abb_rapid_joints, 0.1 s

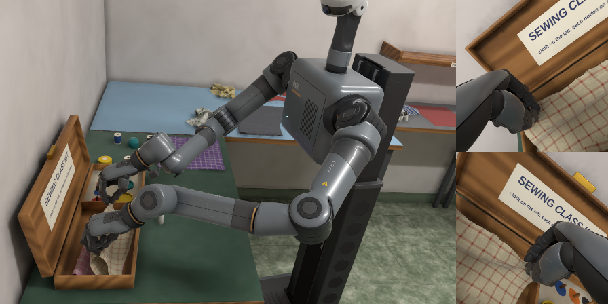R joints 42 14 -49 76 -2 -70 70, 689 -14 891, 18 2 -98, 97 -17 18, 0, tips 17 43 121, 24 56 124, 6 54 122, -14 43 57. L joints 44 46 -54 83 34 -41 45, 723 181 892, 16 -9 -98, -97 17 -18, 0, tips 18 -44 121, 24 -54 124, 6 -55 123, -14 -43 56. Torso joints 684. Camera 715 984 1625, -31 -82 -48, -95 29 12
T_ROB_R: MoveAbsJ [41.8,14.2,-48.6,76.2,-1.6,-69.6,69.8], vmax, fine, tool0;
T_ROB_R: g_MoveTo 0.0;
T_ROB_R: Set_thumb [16.9,42.9,121.1];
T_ROB_R: Set_index [24.3,55.7,123.8];
T_ROB_R: Set_middle [5.6,53.7,121.9];
T_ROB_R: Set_ring [-13.5,42.5,56.7];
T_ROB_L: MoveAbsJ [43.7,46.0,-53.8,83.1,34.3,-41.1,45.3], vmax, fine, tool0;
T_ROB_L: g_MoveTo 0.0;
T_ROB_L: Set_thumb [17.7,-43.5,121.4];
T_ROB_L: Set_index [24.1,-54.0,123.8];
T_ROB_L: Set_middle [5.6,-55.1,123.1];
T_ROB_L: Set_ring [-13.6,-42.7,56.2];
Set_torso [683.6];

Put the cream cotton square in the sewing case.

T_ROB_R: MoveAbsJ [42.9,13.4,-49.2,70.9,-2.9,-64.9,71.2], vmax, fine, tool0;
T_ROB_R: Set_thumb [19.0,55.0,116.0];
T_ROB_R: Set_index [23.3,48.1,120.9];
T_ROB_R: Set_middle [5.6,50.9,120.6];
T_ROB_R: Set_ring [-13.3,42.1,57.0];
T_ROB_L: MoveAbsJ [44.6,42.6,-54.3,77.3,32.6,-37.7,44.6], vmax, fine, tool0;
T_ROB_L: Set_thumb [17.7,-46.1,120.4];
T_ROB_L: Set_index [24.2,-52.8,123.6];
T_ROB_L: Set_middle [5.6,-53.4,122.2];
T_ROB_L: Set_ring [-13.5,-42.8,56.1];
